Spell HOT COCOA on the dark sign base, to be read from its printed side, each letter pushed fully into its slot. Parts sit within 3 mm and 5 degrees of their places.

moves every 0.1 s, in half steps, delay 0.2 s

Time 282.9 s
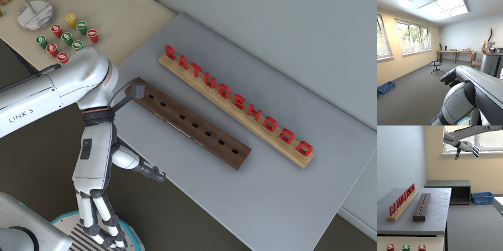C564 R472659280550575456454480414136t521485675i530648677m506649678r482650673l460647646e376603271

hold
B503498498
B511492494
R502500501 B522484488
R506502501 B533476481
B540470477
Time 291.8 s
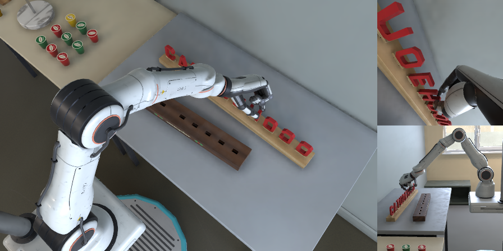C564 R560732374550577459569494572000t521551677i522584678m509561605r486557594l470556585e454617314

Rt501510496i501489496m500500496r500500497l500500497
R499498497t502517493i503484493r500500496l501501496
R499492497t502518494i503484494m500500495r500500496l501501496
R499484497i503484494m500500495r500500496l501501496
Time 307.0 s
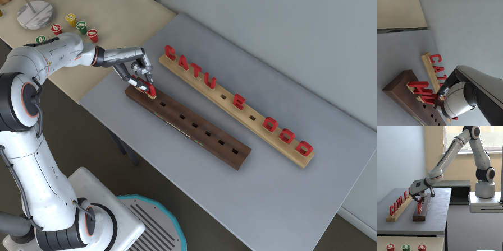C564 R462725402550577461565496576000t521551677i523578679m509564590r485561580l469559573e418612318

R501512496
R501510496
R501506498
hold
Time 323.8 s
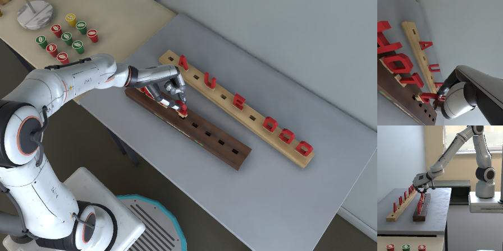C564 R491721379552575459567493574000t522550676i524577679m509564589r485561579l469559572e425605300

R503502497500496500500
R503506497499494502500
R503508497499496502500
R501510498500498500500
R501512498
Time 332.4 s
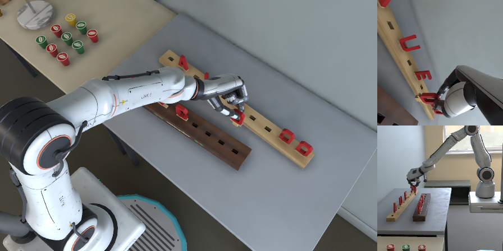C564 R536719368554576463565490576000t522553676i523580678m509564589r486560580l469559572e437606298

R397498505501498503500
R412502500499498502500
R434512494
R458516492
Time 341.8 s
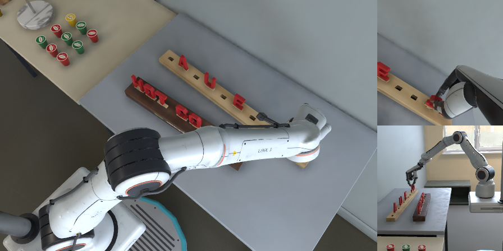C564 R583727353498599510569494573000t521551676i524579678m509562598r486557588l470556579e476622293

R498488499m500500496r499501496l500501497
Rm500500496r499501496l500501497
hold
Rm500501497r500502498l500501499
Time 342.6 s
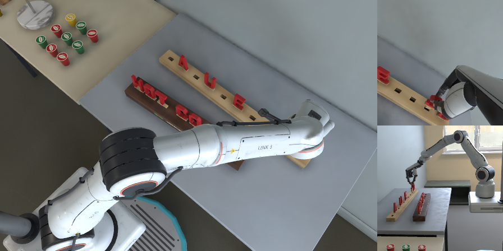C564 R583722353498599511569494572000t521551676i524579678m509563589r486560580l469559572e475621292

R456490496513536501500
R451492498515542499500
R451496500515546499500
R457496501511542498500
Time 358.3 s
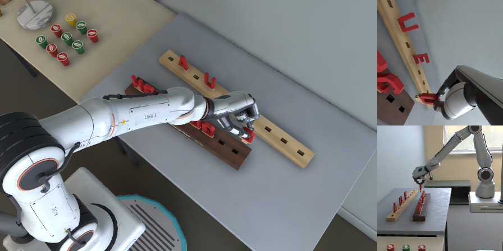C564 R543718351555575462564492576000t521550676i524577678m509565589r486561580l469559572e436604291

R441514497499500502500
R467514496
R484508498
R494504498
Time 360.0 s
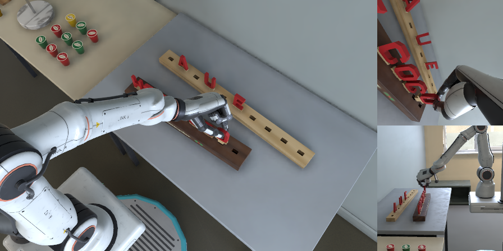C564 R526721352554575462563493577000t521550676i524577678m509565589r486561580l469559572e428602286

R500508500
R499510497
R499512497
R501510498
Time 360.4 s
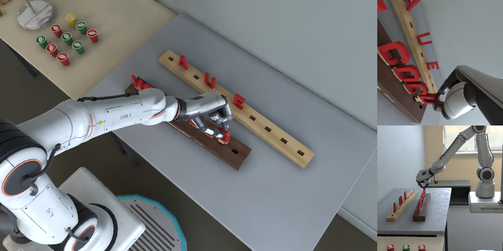C564 R526723353554575462564493577000t521550676i524577678m509565589r486561580l469559572e430603288

R501506498
hold
hold
hold
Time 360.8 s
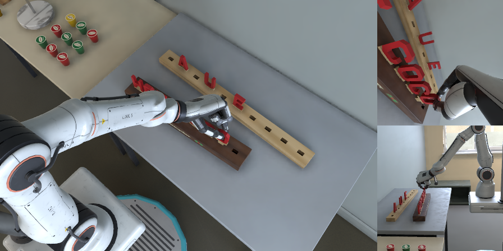C564 R526725353554575462564493577000t521550676i524577678m509565589r486561580l469559572e431603290

R498504499
R498510499
R501514498
R501516498
R501512498
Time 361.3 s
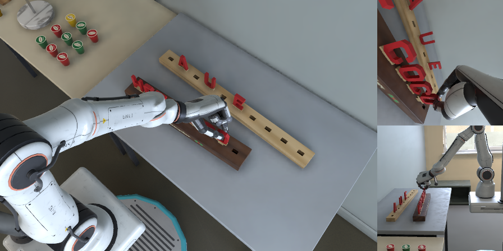C564 R526726353555575462563493577000t521550676i524577678m509565589r486561580l469559572e431603290

R499506497
R499504497t503517495r499501499
hold
hold
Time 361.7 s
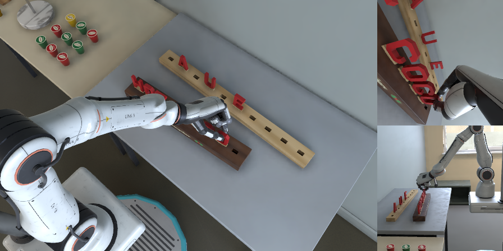C564 R526728353555575462564492577000t521550676i524577678m509565589r486561580l469559572e433604292

Rt502508498i501491497
R501502498t500499500i500499500r501500500
R501500498i500501500
Rt500499500i500502500
R499498497t500499500i500502500r499500500
R499492497t501498500i500503500
R498472499t500491500i498512500m500497504r500497504l500498504
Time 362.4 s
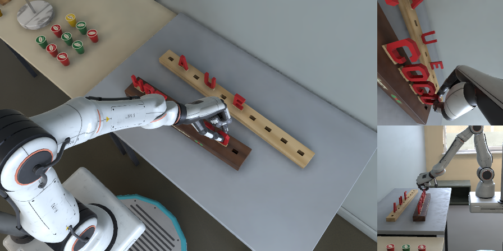C564 R526728353555575462564493577003t521548676i523579678m509565589r487561580l469559572e433604292

R497454507t500489500i498514500m500499505r500496505
R486458537t500493500m500498510r500498508l501498508
R473470571t500499500m500501507r500499505l501498506
R463484591499502502500t501502500m500500504r500500504l500500504
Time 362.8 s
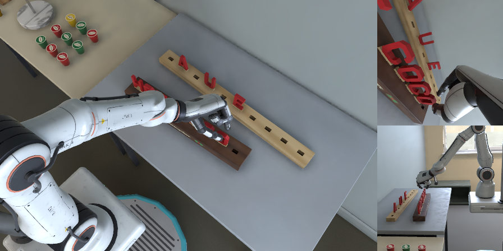C564 R526722354555575463563492577018t521538676i522592678m509563593r486557584l469557576e430603289

R461490596m500500503r500500503l500500502
R460492598500502500500m499500503r500500503l501500503
R461492596500502500500m499500503r500500503l501500502
R463492597501502503500m500500503r500500503l501500502
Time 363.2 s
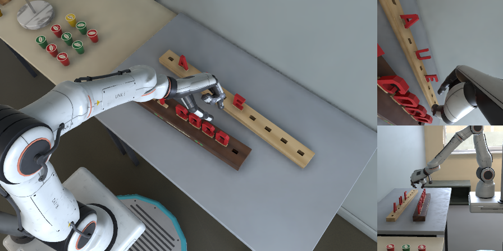C564 R519719371554575462564493576018t521539676i522595679m509562600r486557590l469556582e431604296

R463494597501502503500m500500503l500499501
R461494596502502501500m500500503
R461494596
R463496595502502501500
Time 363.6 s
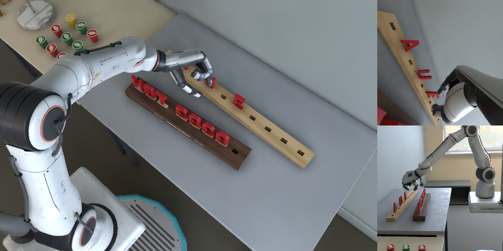C564 R511717394552576460566494575018t521539676i522595679m509562603r486557594l470556584e432609311

R463496595
R462498593
R464500589502500501500
R466506581
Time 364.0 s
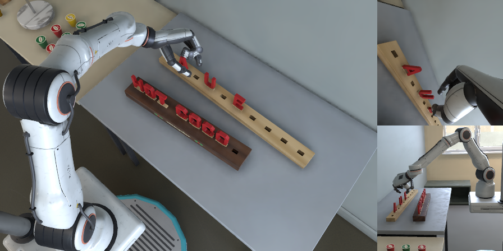C564 R501717418551576459568494573017t521539676i522595679m509562605r486557594l469555585e431620330

R470514572502500501500
R481528549
R490536526503500499500
R497526507
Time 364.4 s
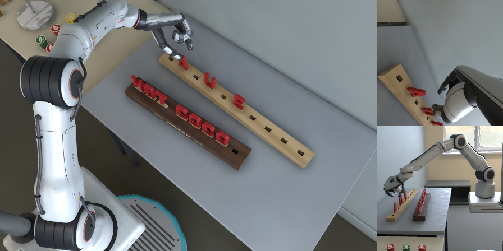C564 R495719434550576458568495573017t521539676i522595679m509562605r486557594l469555585e430628340

R500508500
hold
hold
hold
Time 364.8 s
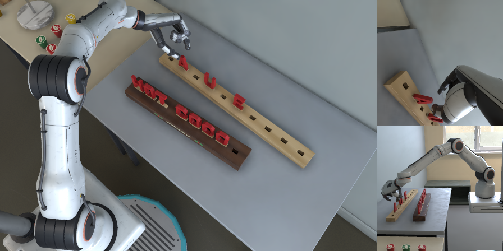C564 R493724438550576459569494572017t521539676i522595679m509562605r486557594l469555585e429633344

hold
R502496494
hold
hold
hold
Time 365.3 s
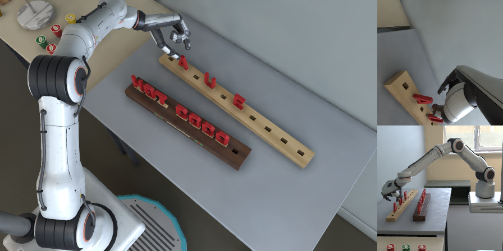C564 R493724438550576459568494573017t521539676i522595679m509562605r486557594l469555585e429632344

R498510493499500502500t500503500i500493499
R498520489499498502500
R499526491t500503501i500494500
R500524494t499503500i500496500
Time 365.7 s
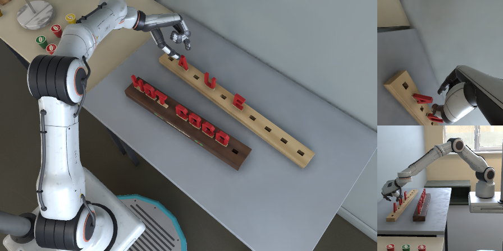C564 R493725438550576459568494573016t522540676i522593678m509562605r486557594l469555585e429632344

R501520496t500504500i501496500
R501510498500500500500t500505500i501495500
R499504497t500504500i500496500
Rt500504500i500495500
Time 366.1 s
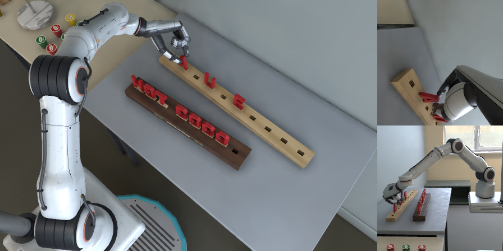C564 R493731437550576459568495573008t521544676i522586678m509562605r486557594l469555585e430633344

Rt500504500i500495500
Rt500504500i501495500
Rt500502499i500497499
Rt501509497i502491496m500500497r500500497l501501498
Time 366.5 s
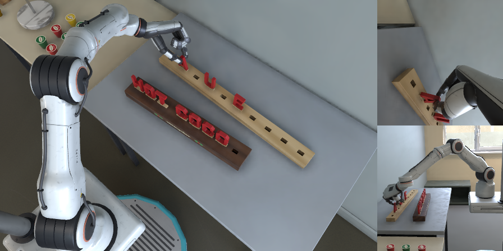C564 R493731437550576459568495573000t521549677i523580679m509562605r486557594l469555585e430634345

R501496496t501515495i502485494m500499495r500500496l501501496
R501492496t502517494i503484494r500500496
R501484498m500500495r500500496l501501496
R499474497m500500495r500500496l501501496
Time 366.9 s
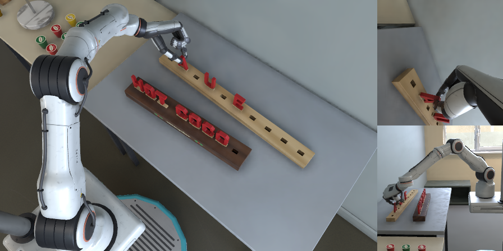C564 R493731437550576459568495573000t522550676i523578678m509562602r486557591l470556582e430634345

R499466497t501516495m500500496r500501496
R501468498m500500496r500501496l500501497
R501476498m500500496r500501496l500501497
Rm500500496r499501496l500501497
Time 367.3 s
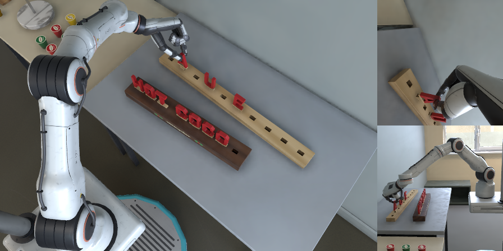C564 R493727437550576459568495573000t522551676i524579678m509561597r486557586l470557578e429632343

Rt502516495m500501496r499501497l500501497
hold
Rm500502498r500502498
R500494494
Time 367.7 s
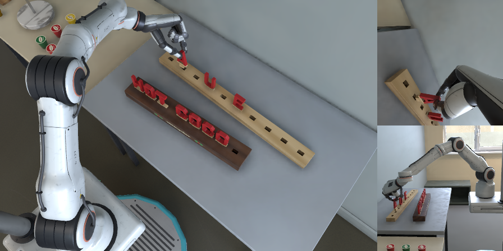C564 R493724437550576459568495573000t521551676i524579678m509562591r486559581l469559573e429631343

R504486478
R509474461
R519466439
R530464422500500500500
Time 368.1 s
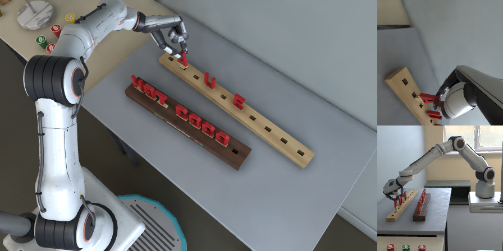C564 R494722434550576459568495573000t521551676i524579678m509564590r486560580l469559573e429630341

R540462413
R543462410500500500500
R545462410500500500500
R548462409
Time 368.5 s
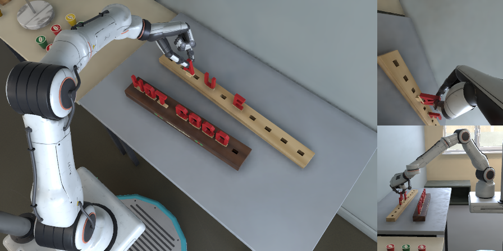C564 R501715417551576460567494574000t521551676i524579678m509564590r486560580l469559573e431618328

R548464409500500500500
R547466411
R548464409500500500500t503516495m500500499r499501499
R550466408
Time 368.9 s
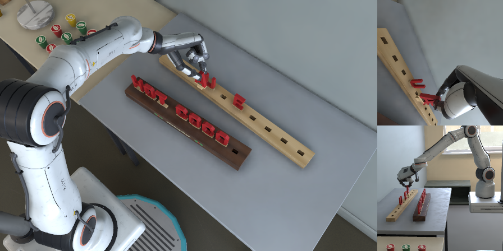C564 R512706395551577461566493575000t521551676i524579678m509564590r486560580l469559573e431607307

R550468408501500498500
R549470407
R549474407
R549480407498498499500
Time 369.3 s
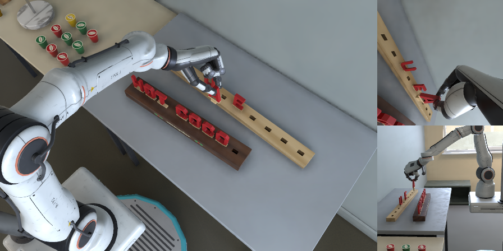C564 R522701378552577462566492575000t522551676i524579678m509564589r485561579l469559572e430604294

R547488407
R545498406501500498500
R538524412
R529550423501500498500
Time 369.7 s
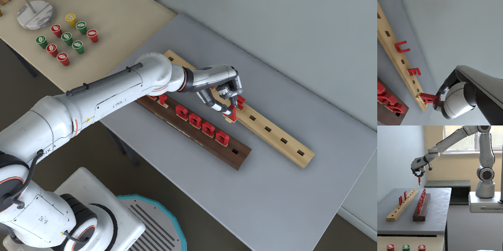C564 R532697358553576463564492576000t522551676i524579678m509564589r485561579l469559572e425602281

R516572448
R506582472
R500574489
R497558497
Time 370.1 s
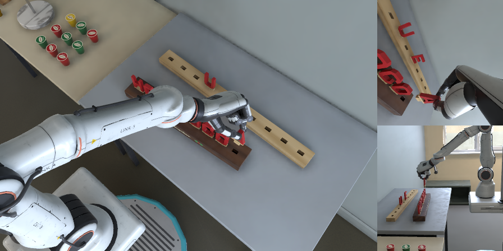C564 R537709343553577464564491576000t522551676i524579678m509564589r485561579l469559572e423602279

R497536501500498500500
R500516500
R501504498
hold
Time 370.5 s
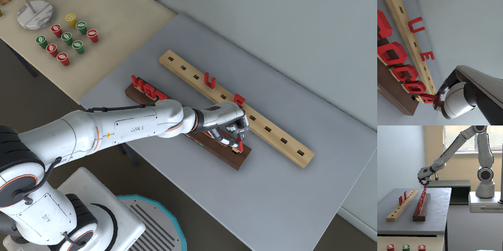C564 R538721343553576464564492576000t522551676i524579678m509564589r485561579l469559572e430602285

R498500499
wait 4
Rt504516495
R500498500
hold
